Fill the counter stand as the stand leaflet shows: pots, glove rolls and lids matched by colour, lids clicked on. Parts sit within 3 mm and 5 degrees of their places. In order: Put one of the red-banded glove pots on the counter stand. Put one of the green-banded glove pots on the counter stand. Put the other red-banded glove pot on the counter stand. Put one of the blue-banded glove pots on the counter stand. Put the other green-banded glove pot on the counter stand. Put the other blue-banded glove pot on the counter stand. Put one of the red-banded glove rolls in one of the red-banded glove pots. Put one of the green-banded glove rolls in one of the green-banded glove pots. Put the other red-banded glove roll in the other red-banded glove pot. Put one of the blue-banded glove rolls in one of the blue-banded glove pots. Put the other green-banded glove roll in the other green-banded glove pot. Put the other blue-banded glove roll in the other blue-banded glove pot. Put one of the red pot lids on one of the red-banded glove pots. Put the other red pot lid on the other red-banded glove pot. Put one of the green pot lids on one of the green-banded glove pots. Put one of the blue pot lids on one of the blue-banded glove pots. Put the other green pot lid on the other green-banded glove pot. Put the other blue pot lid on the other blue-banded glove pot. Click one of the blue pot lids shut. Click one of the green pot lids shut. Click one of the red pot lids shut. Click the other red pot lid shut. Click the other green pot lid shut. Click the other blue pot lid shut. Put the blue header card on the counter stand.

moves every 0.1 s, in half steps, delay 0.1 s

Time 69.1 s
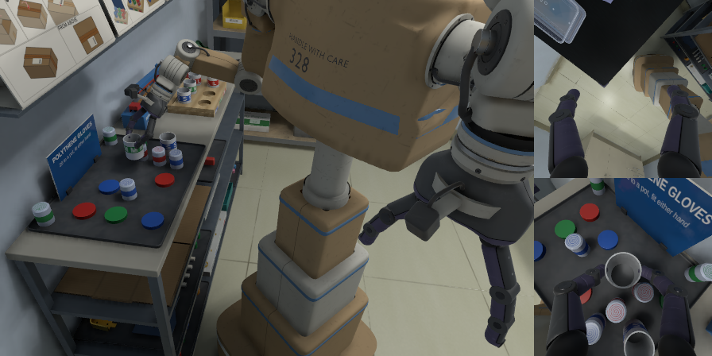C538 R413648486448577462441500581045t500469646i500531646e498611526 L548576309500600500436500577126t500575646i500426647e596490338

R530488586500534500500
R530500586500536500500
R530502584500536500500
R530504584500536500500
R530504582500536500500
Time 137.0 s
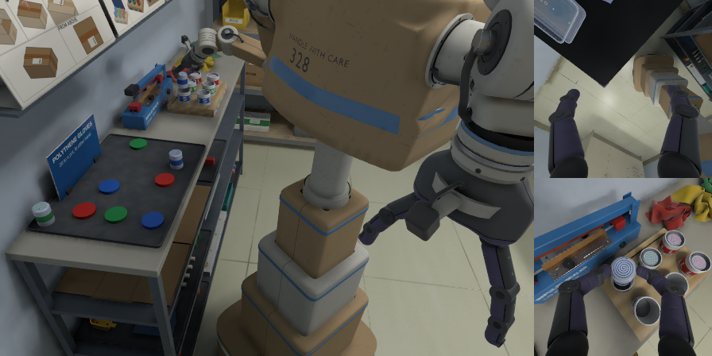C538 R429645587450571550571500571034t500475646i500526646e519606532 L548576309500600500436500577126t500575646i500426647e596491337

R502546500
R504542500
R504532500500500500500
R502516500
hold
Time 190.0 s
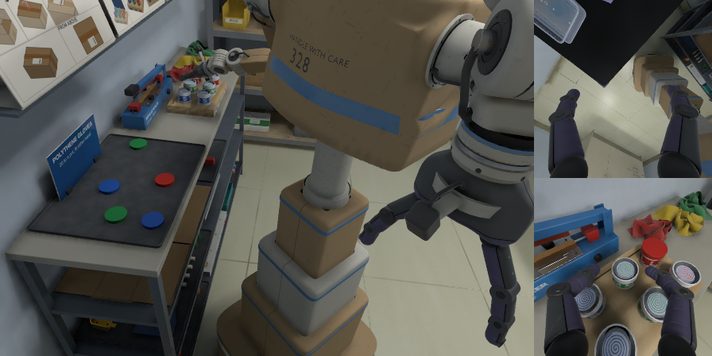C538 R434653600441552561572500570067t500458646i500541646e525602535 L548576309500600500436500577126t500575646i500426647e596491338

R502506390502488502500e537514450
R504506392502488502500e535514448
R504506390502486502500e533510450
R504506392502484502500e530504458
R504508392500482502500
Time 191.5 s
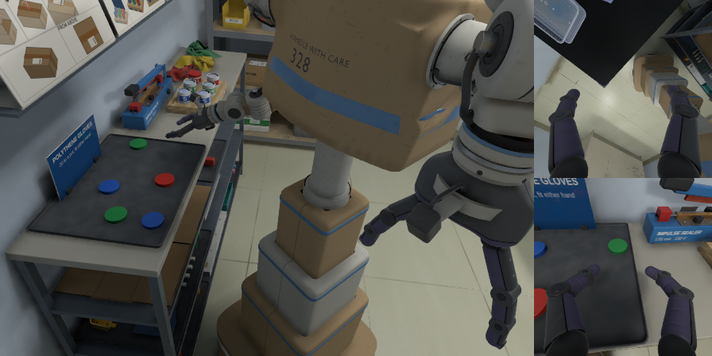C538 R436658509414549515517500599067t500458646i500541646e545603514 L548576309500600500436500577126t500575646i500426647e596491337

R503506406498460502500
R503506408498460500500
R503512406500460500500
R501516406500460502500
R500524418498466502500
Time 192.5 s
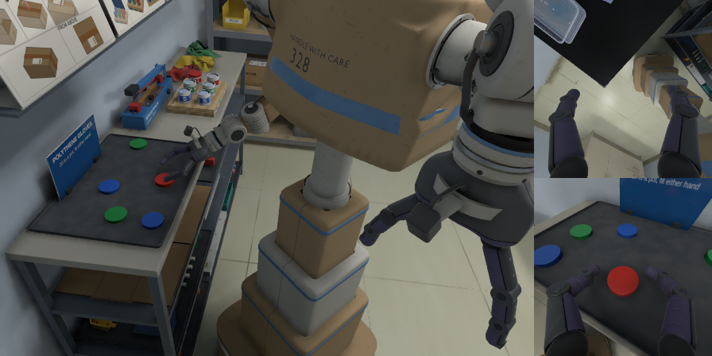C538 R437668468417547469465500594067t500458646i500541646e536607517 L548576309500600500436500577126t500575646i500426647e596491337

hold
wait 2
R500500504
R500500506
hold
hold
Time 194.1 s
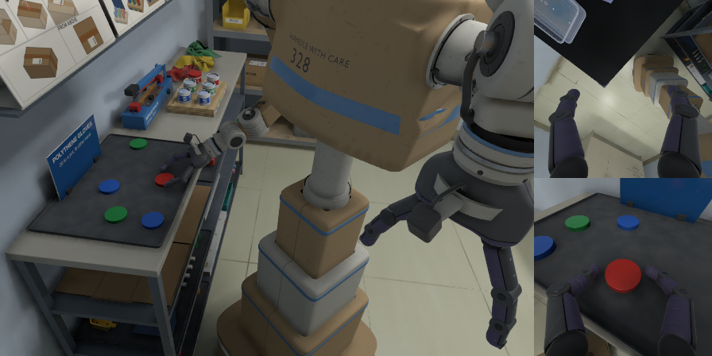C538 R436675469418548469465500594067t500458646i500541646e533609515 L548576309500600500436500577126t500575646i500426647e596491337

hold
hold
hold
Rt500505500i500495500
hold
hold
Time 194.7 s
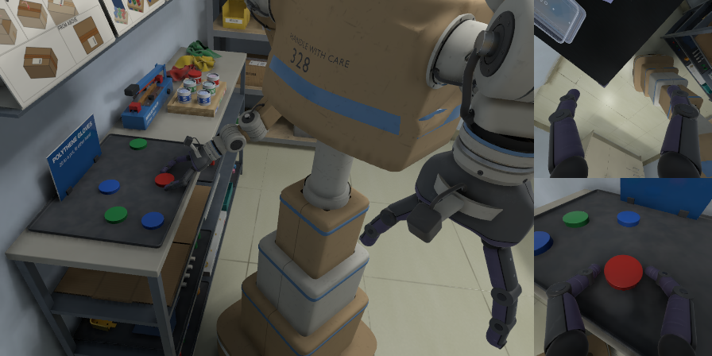C538 R436676469417547469465500594064t500460646i500540647e533610515 L548576309500600500436500577126t500575646i500426647e596491337

Rt500505500i500495500
Rt500505500i500495500
Rt500505500
Rt500505500i500501500
Rt500505500i500501500
Rt500505500
Rt500505500
R500500504500500500500t500504499i500494499
Rt500513497i500479496
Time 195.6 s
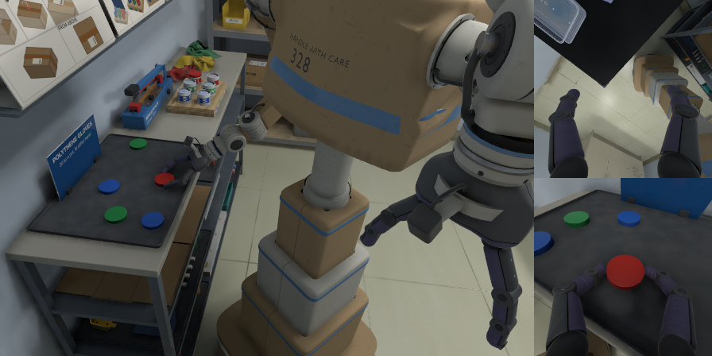C538 R436676468418547469465500594055t500467646i500539647e533610515 L548576309500600500436500577126t500575646i500426647e596491337

Rt500521493i500467491
R500500504t500524492i500465490
Rt500526492i500466490
Rt500525492i500465490
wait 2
R503496518500504500500
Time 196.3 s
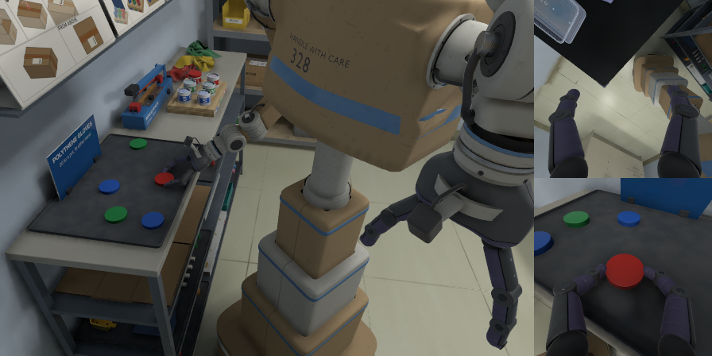C538 R436676468418547469465500594050t500469646i500536646e532610515 L548576309500600500436500577126t500575646i500426647e596491337

R506492534500510500500
R507486550500518500500
R510482567500526500500e530484502
R514478579500532502500
R517478587500536502500
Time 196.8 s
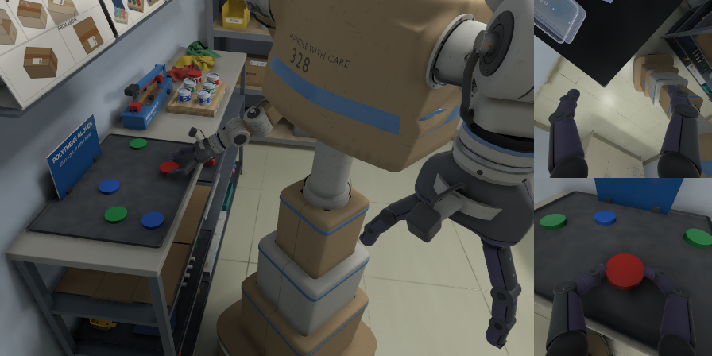C538 R439673484413547486484500599050t500470646i500536646e540606515 L548576309500600500436500577126t500575646i500426647e596491338

R516478585500536500500
R514478583500538500500e523488489
R514480583500538500500e514492495
R514480583500538500500e508494500
R514480585500538502500e504496500
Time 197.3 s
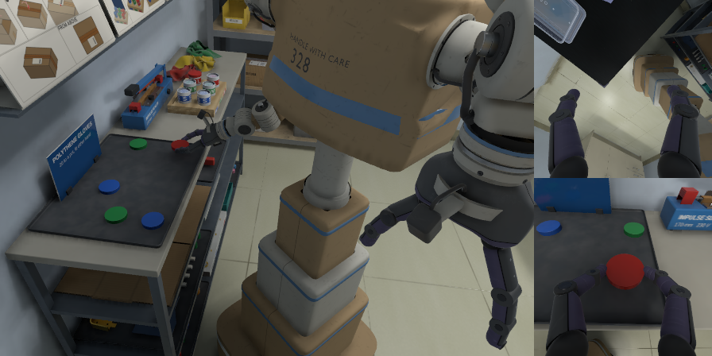C538 R443667508414548516519500598050t500470646i500536646e546602514 L548576309500600500436500577126t500575646i500426647e596491337

R514480585502538502500e504498496
R513478587502538500500e498500504
R513478591500538500500e496502506
R513478593500536500500e498502502
R515476599500536500500
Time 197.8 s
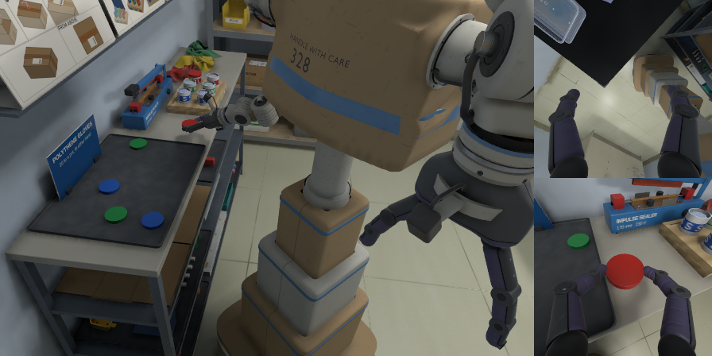C538 R446662530423547542548501588050t500470646i500536646e546602515 L548576309500600500436500577126t500575646i500426647e596491337

R515476599500532500500
R515476601500530500500
R517474603502528500500
R517476601502526500500
R517476601500524500500
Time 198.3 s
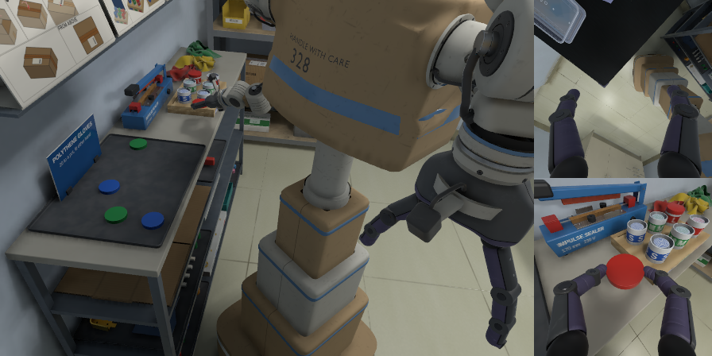C538 R451655561439547564573500569050t500470646i500536646e544601521 L548576309500600500436500577126t500575646i500426647e596491337

R515476601500522500500
R515474603500520500500
R517476601500518500500
R517474603500516500500e494482532
R515476601500514500500e493496512
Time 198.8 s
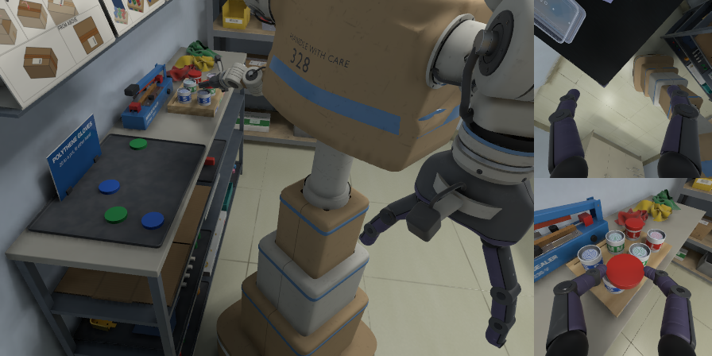C538 R455650587451547573583501556050t500470646i500536646e542596529 L548576309500600500436500577126t500575646i500426647e596491337

R517482601500512498500e488510499
R519492599500510498500e478516497
R516510579500508500500e474514505
R511526557500506500500
R506526532
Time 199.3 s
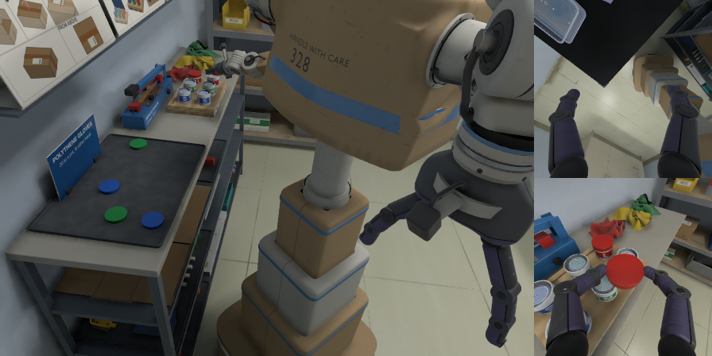C538 R460650613459547578589500546050t500470646i500536646e536599532 L548576309500600500436500577126t500575646i500426647e596491337

R501518510
R502510500
hold
hold
hold
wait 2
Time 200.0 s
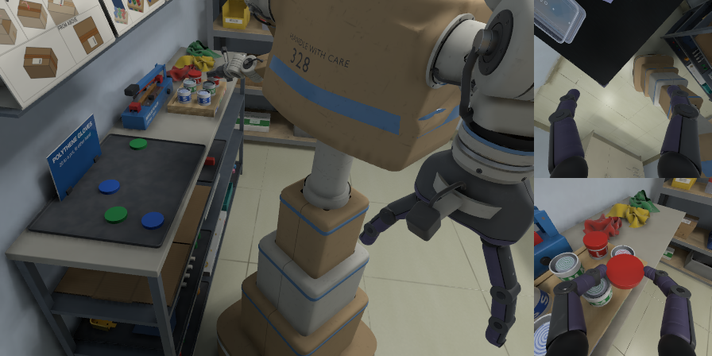C538 R460653614459547578589500546050t500470646i500536646e534600532 L548576309500600500436500577126t500575646i500426647e596491337

hold
R500498498
hold
R502498500
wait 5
R489502521
R478504541
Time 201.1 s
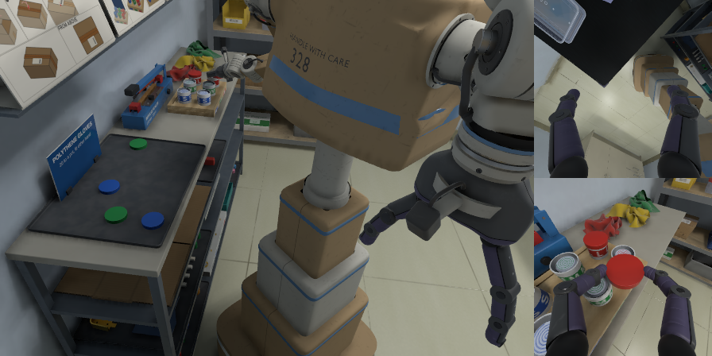C538 R460653615459547578589500546050t500470646i500536646e533600533 L548576309500600500436500577126t500575646i500426647e596491337

R471508551
R469510552
R480512539
R491514520
R498506508
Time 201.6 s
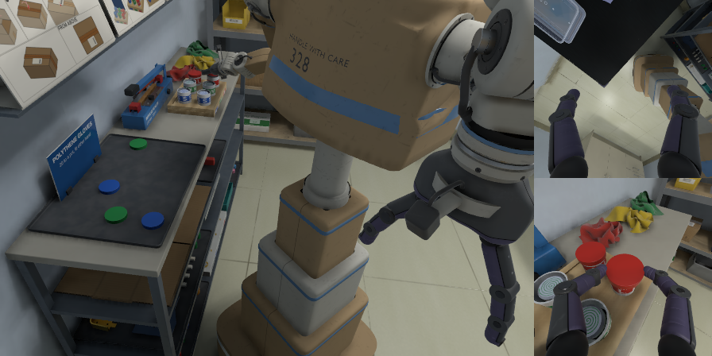C538 R453656627459547578589500546050t500470646i500536646e521600539 L548576310500600500436500577126t500575646i500426647e596491337

hold
R502498500
hold
hold
R500502500
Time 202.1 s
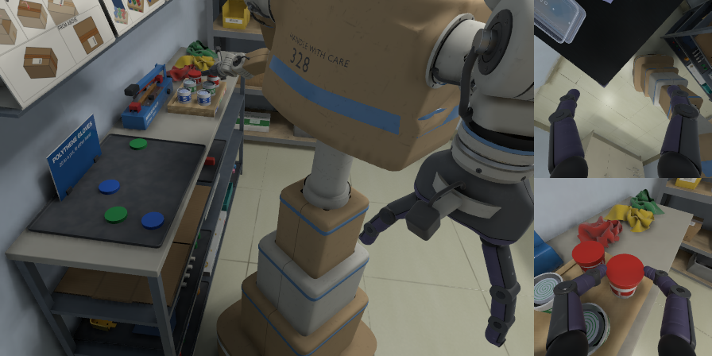C538 R452657627459547578589500546050t500470646i500536646e520601539 L548576309500600500436500577126t500575646i500426647e596491337

R500510498
R502512498
R502512500
hold
hold
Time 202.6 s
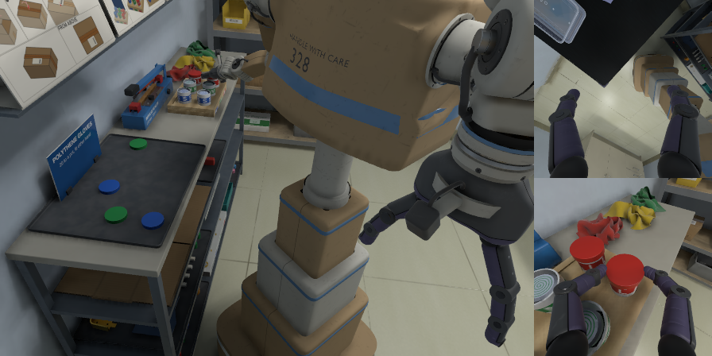C538 R452660627459547578589500546050t500470646i500536646e518602538 L548576309500600500436500577126t500575646i500426647e596491337

hold
R504500500t500518495i500473493
Rt500506499i500490499
R506498502t500499500i500501500
Rt500497500i500503500
Rt500496500i500505500
Rt500491500i500506500
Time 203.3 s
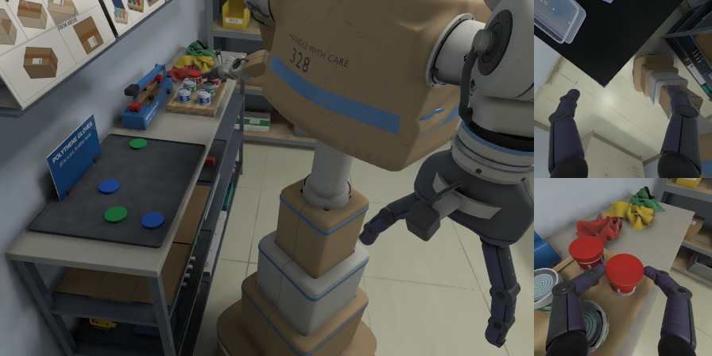C538 R453660627459547578589500546055t500466646i500538646e519601538 L548576309500600500436500577126t500575646i500426647e596491337

Rt500491500i500503500
Rt500494500i500499500
Rt500499500i500498500
hold
R502494498t500500501i500501500
R500482492t500499500i500501500e518492503
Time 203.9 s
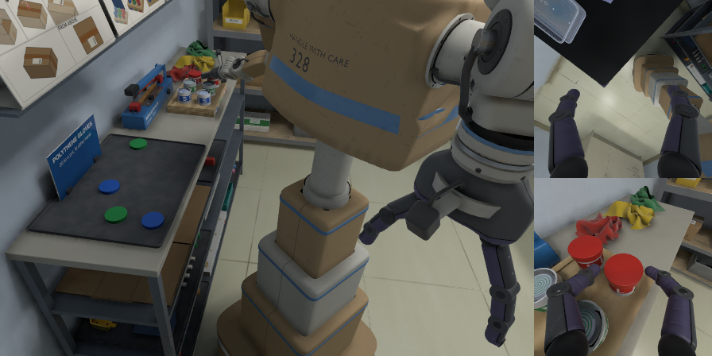C538 R453660627459547578589500546066t500458646i500541646e519601538 L548576309500600500436500577126t500575646i500426647e596491337

R499468478498498500500
R493466452498494502500
R486472425500492500500
R483480405500490500500
R480490393500486500500e538508464
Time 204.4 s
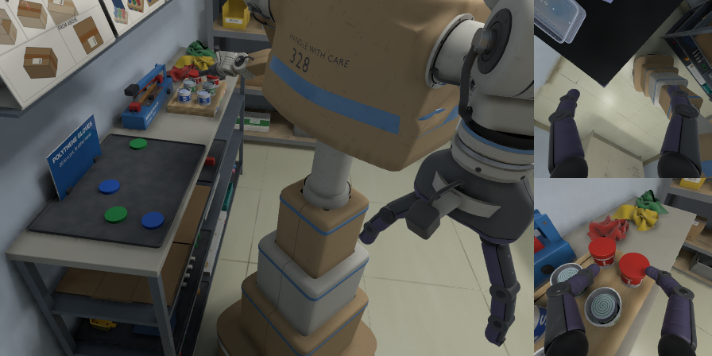C538 R451654617457548576587500549067t500457646i500541646e527601536 L548576309500600500436500577126t500575646i500426647e596491338

R478498391500484500500t500501500e532508464
R480502395498484500500e524512461
R480504393498484500500e520514459
R480506391500482500500e518512459
R480506395500480500500
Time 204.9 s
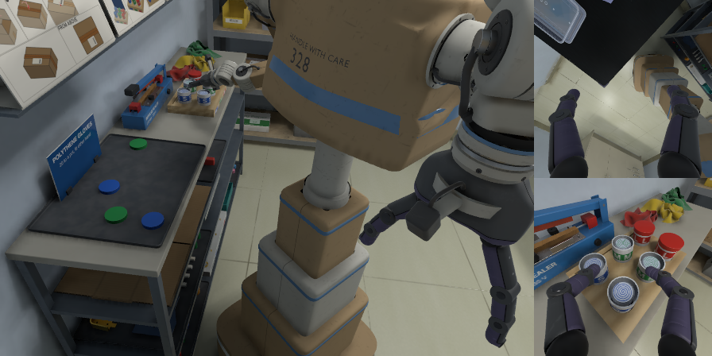C538 R445653586447549569579500561067t500458646i500541646e536604525 L548576309500600500436500577126t500575646i500426647e596491337

R480504393500476500500
R480504395500474500500
R480506395498474500500
R479504397498472500500
R480504393498468500500
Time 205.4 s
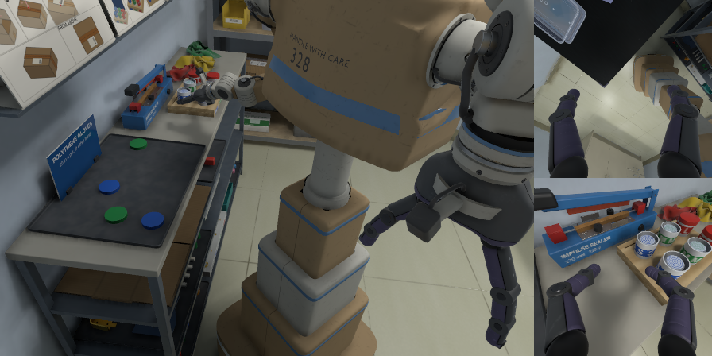C538 R438655553432550554562500578067t500458646i500541646e541606513 L548576309500600500436500577126t500575646i500426647e596490337

R481506397498466500500e512496493
R481504397498466500500e508496500
R481504399500464500500
R479504397500460500500
R479504399498460500500
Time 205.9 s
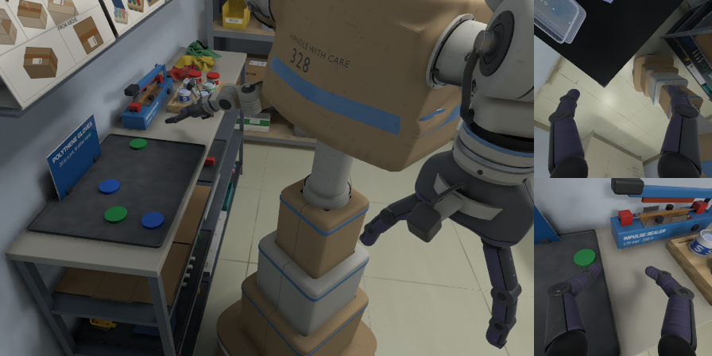C538 R432656523419550529534500594067t500458646i500541646e543606512 L548576309500600500436500577126t500575646i500426647e596491337

R479504399498460500500
R479504401498460498500
R479506401500460498500
R479504401500462500500
R477504397498462500500
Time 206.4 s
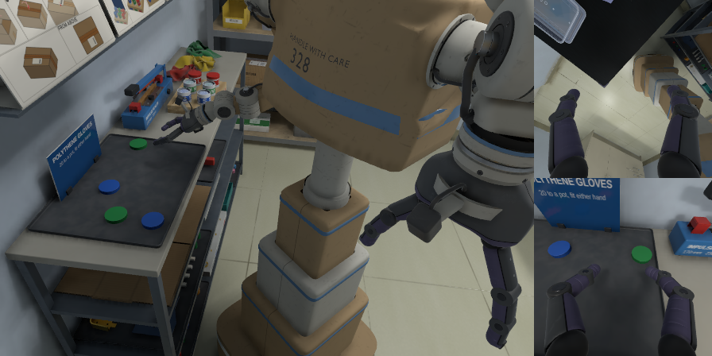C538 R426658494414551498498499600067t500458646i500541646e537608514 L548576309500600500436500577126t500575646i500426647e596491337

R477504397498462498500
R479504397500464498500
R477502397500466498500
R478502395498468498500e438524493
R479504397498472498500e439522483
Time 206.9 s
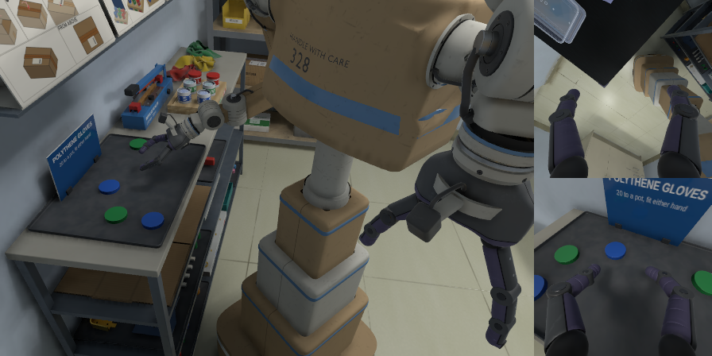C538 R420659464420552470465500594067t500458646i500541646e523614513 L548576309500600500436500577126t500575646i500426647e596491338

R477504397500474498500
R479510399500476498500
R479516403500478498500
R484524421500482500500
R491530447500488500500
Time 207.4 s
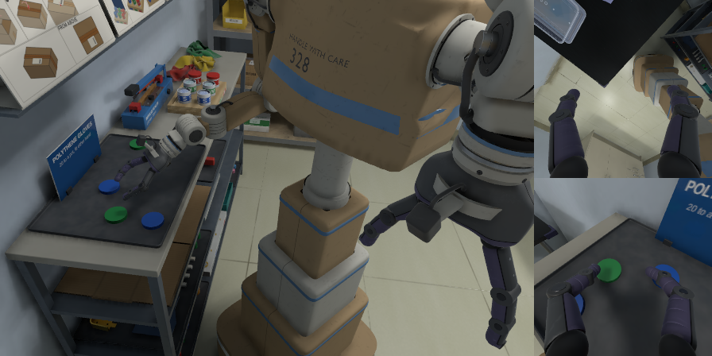C538 R414663435429553453445500583067t500458646i500541646e508619502 L548576309500600500436500577126t500575646i500426647e596490337

R497524476
R500514494
R500506500
hold
hold
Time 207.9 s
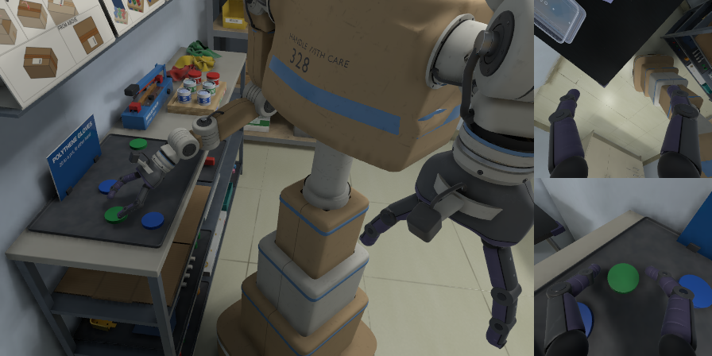C538 R413668429431553451442500582067t500458646i500541646e506620499 L548576309500600500436500577126t500575646i500426647e597490338

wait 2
R502498504
R502498506
hold
R500496502
hold
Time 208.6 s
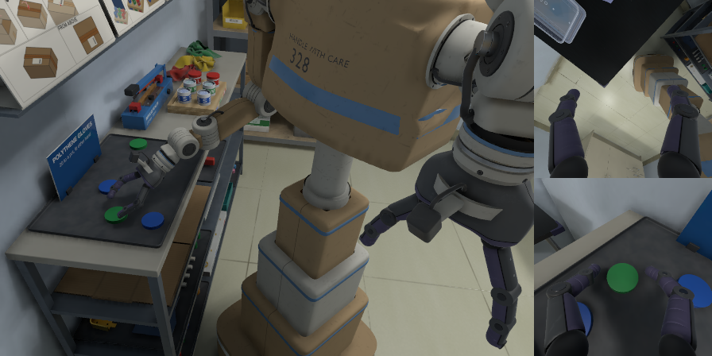C538 R413668430431553451442500582067t500458646i500541646e506620499 L548576309500600500436500577126t500575646i500426647e597490338

hold
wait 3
R498520502
R496538500
R498538500
R502526502
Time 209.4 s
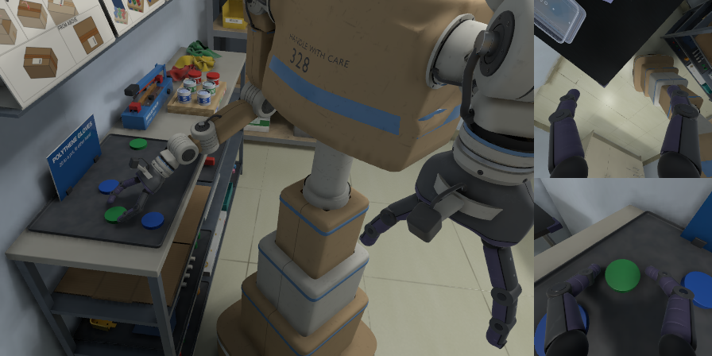C538 R412675429431553451442500582067t500458646i500541646e504620497 L548576309500600500436500577126t500575646i500426647e597490338

R502512502
R500502502
hold
hold
Rt500505500i500495500
hold
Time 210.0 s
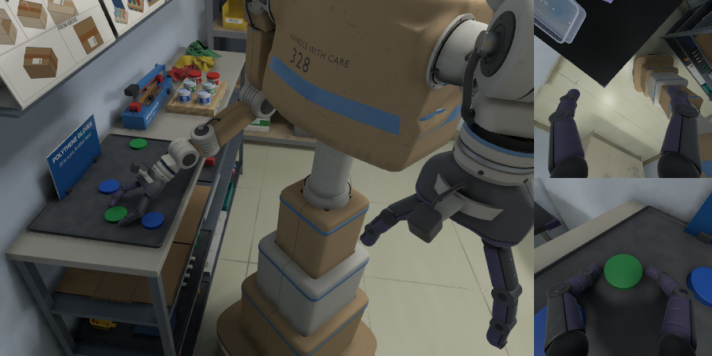C538 R413676429431553451442500582066t500459646i500541646e503620497 L548576309500600500436500577126t500575646i500426647e596490337

hold
Rt500505500i500495500
Rt500505500i500495500
Rt500505500
Rt500505500i500501500
Rt500505500i500501500
Rt500505500
Rt500506500
hold
Rt500506499
Rt500506499
hold
Ri500494500
Rt500513497i500480497
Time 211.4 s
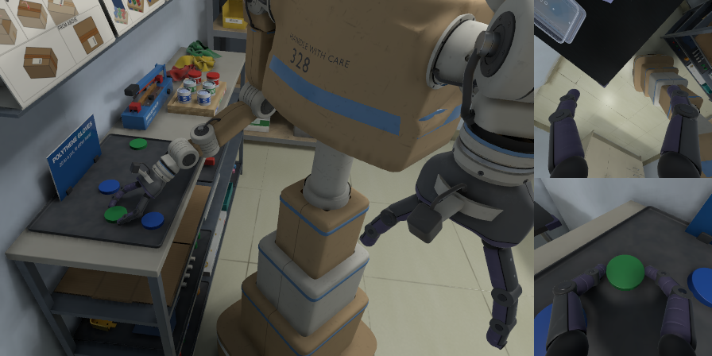C538 R413676429431553451442500581055t500468646i500540646e503620497 L548576309500600500436500577126t500575646i500426647e596490337

Rt500522493i500467492
Rt500524492i500465490
Rt500525492i500464489
hold
hold
R505498516500502498500
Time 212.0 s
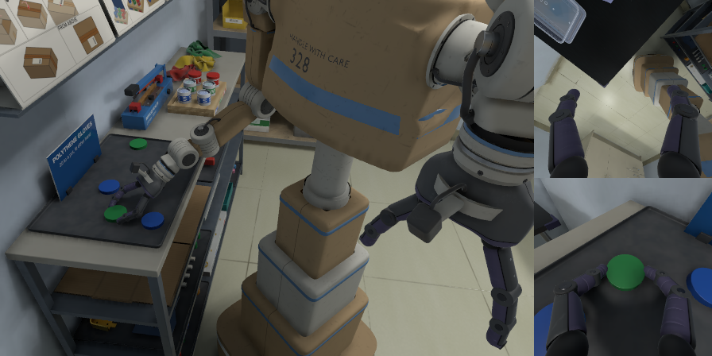C538 R412676429431553451442500582050t500470646i500537646e503620497 L548576309500600500436500577126t500575646i500426647e596490338

R508494534500504498500
R511488557500508500500
R514484575500512500500
R517482591500516500500e540490548
R517482597500518500500e543486550
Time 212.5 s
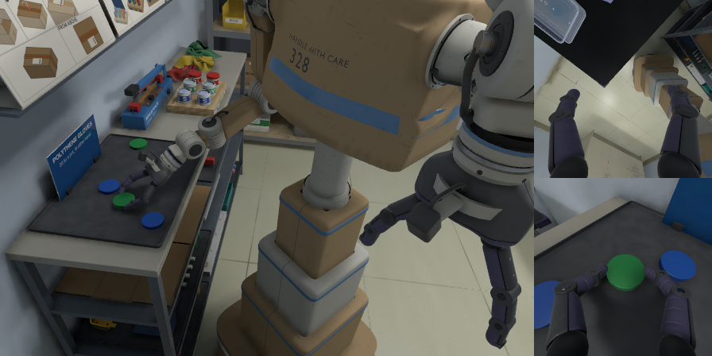C538 R415674443428554456448500586050t500470646i500537646e509619503 L548576309500600500436500577126t500575646i500426647e597490338

R519482601498522502500e546482542
R519482603500524502500e548480535
R519480599500524500500
R519480601500526500500
R519482601500530502500
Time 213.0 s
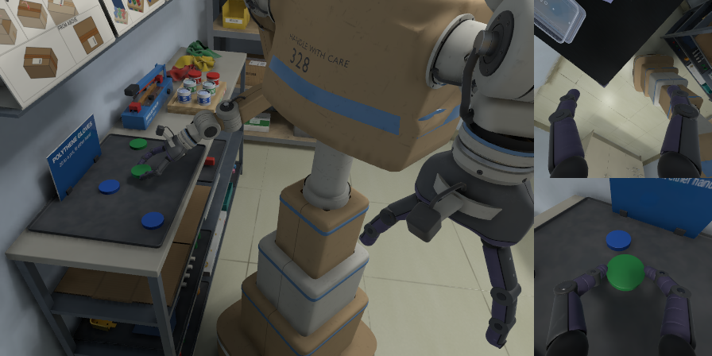C538 R420669471420554472467500595050t500470646i500537646e522614515 L548576309500600500436500577126t500575646i500426647e596491337

R519482601500530502500
R519482601500532500500
R519482601500532500500
R519482603500534502500
R519482601502534502500
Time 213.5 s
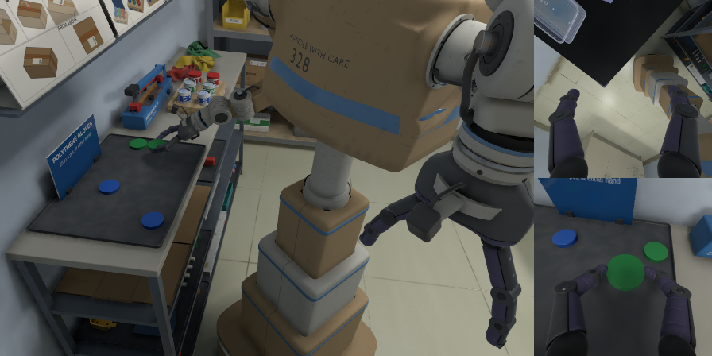C538 R425664503415553499500501600050t500470646i500537646e536607518 L548576309500600500436500577126t500575646i500426647e596491337

R519482599502534500500
R517480601500534500500
R517482599500532500500e512490507
R519482601500532500500e507490510
R519482601500530500500e505492510
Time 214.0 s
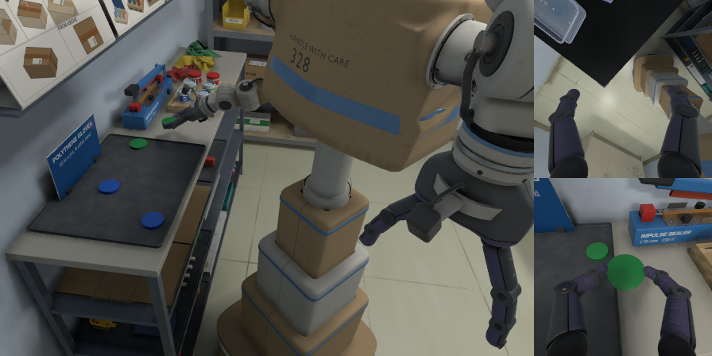C538 R430660528419554523527500596050t500470646i500537646e540604519 L548576309500600500436500577126t500575646i500426647e596491337

R517482601500530500500e501492514
R517482601502528500500
R519480603502526500500
R519480601500524500500
R519482601500522500500
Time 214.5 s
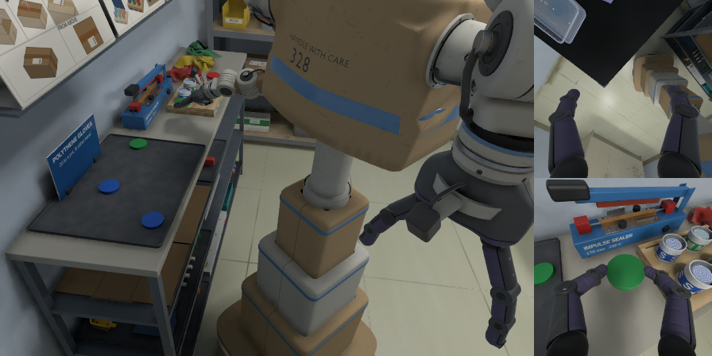C538 R435655556427553543551500586050t500470646i500537646e540601524 L548576309500600500436500577126t500575646i500426647e596491337

R519482601500520500500
R519482601500518500500
R519484603500516500500
R517486599500514500500e485502511
R515494587500512500500e482516495
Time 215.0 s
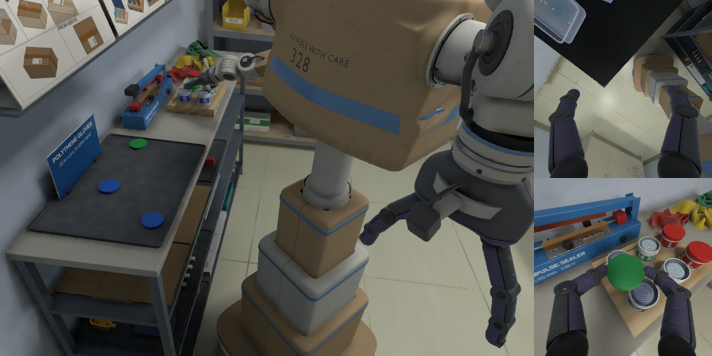C538 R440650585436553555565500576050t500470646i500537646e538596533 L548576309500600500436500577126t500575646i500426647e596491337

R515504565500510500500e482508503
R510508541
R505508518
R502504506502502500500
hold
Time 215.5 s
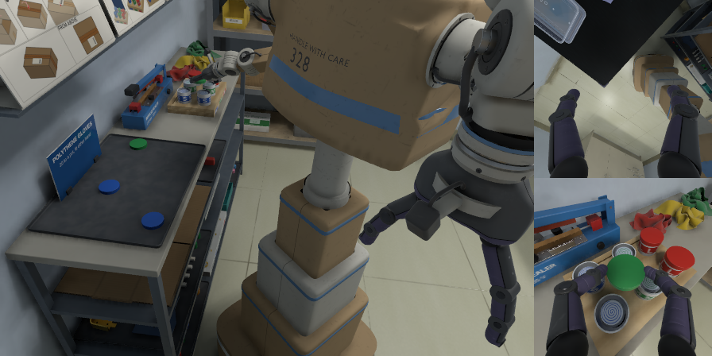C538 R442652598439553559570500572050t500470646i500537646e534598534 L548576309500600500436500577126t500575646i500426647e596490337

hold
hold
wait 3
R502500498
hold
hold
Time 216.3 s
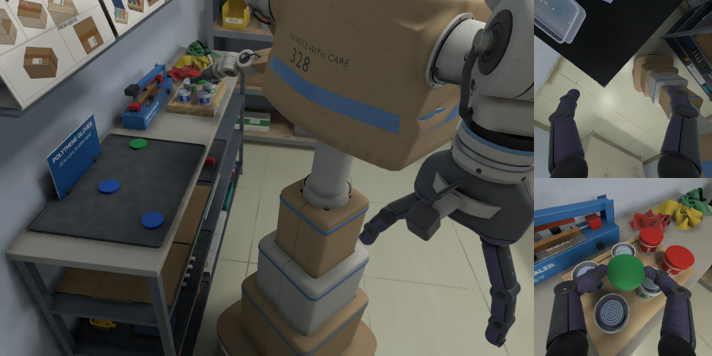C538 R442653597439553559570500572050t500470646i500537646e534598533 L548576309500600500436500577126t500575646i500426647e596490337

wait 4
R483500517
R464502534
R456508542
R456510540
R466512530
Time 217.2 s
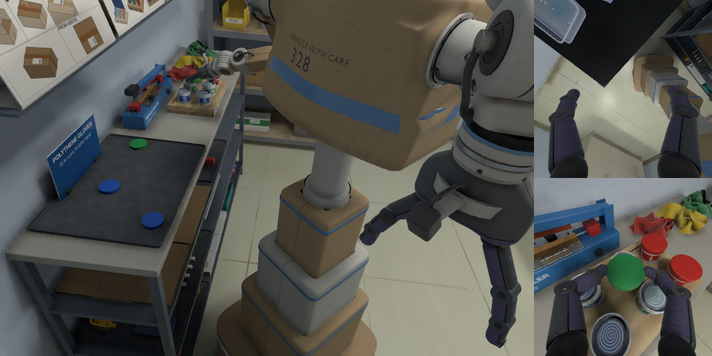C538 R434654605439553559570500572050t500470646i500537646e523600538 L548576309500600500436500577126t500575646i500426647e596490337

R485512515
R496506506
hold
hold
hold
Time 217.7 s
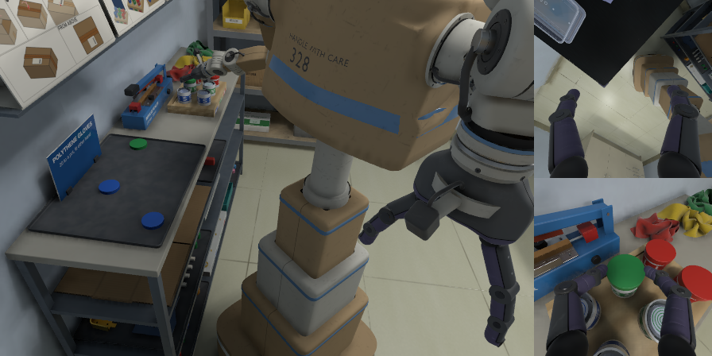C538 R430657608439553559570500572050t500470646i500537646e519600539 L548576309500600500436500577126t500575646i500426647e596490337

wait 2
R502504498
R504510498
R502512500
R500512500
R502506500
